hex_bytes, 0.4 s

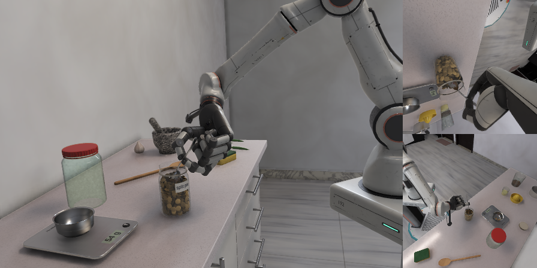R -66 273 878, -64 15 -76, 58 73 -35, 0, tips 26 56 154, 27 73 155, 9 64 89, -15 61 79, -31 59 73. Camera 430, -1 23 97, 100 6 0

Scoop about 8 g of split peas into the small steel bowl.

76185B80083285C55DFFF800800800800800800800800800800800800800800800
